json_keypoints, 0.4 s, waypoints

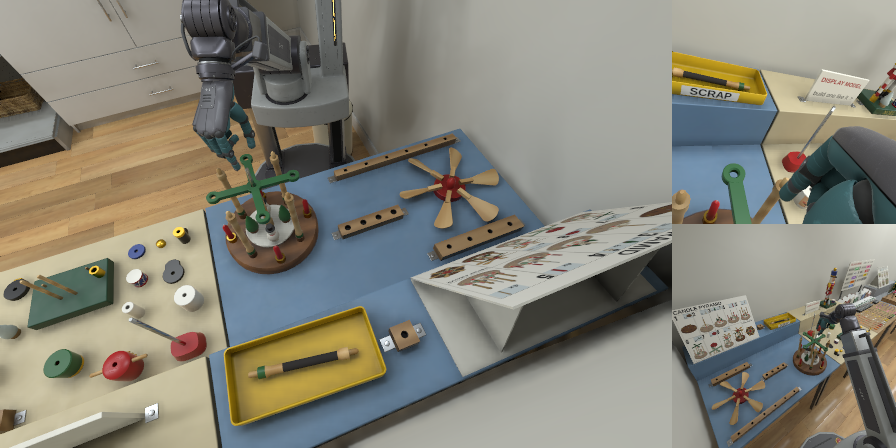R 613 -34 1097, 9 21 -97, 91 -41 0, 26, tips 15 17 122, 15 78 123, 6 37 87, -8 32 78, -18 32 70. Base. Camera 1079 142 1549, -53 0 -85, 7 100 -5
{"arm": {"points": [602.4, -59.4, 1213.9, 592.2, -24.8, 1097.2, 634.0, -43.6, 1097.0], "thumb": [14.8, 16.6, 121.9], "index": [15.2, 78.2, 123.1], "middle": [6.4, 36.5, 86.9], "ring": [-8.4, 31.7, 78.2], "little": [-18.3, 32.0, 70.1]}, "base": [0.0, 0.0, 0.000]}

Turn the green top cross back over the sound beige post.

{"arm": {"points": [607.7, -62.3, 1209.4, 600.1, -27.6, 1092.5, 640.6, -49.6, 1092.4], "thumb": [14.9, 16.3, 121.9], "index": [15.1, 78.5, 123.0], "middle": [6.3, 35.7, 86.3], "ring": [-8.9, 31.3, 77.2], "little": [-17.4, 32.1, 70.3]}, "base": [0.0, 0.1, 0.000]}
